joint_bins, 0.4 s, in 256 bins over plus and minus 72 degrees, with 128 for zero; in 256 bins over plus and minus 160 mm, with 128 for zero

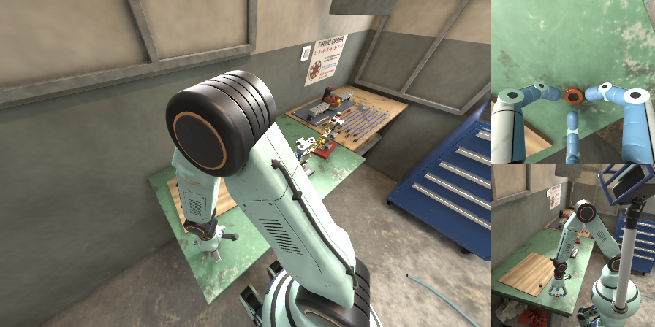R joints -24 25 136 -18 12 -69, 276 137 14, -1 0 -100, -34 94 0, 40, tips 0 -28 133, 24 14 133, -25 14 133. Torso joints 241. Base. Head -37 47. Camera 38 162 709, 55 -42 -73, -61 -80 0

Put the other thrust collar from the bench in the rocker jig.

128 133 127 122 124 134 73 128 128 128 128 128 128 128 128 128 128 128 128 128 128 128
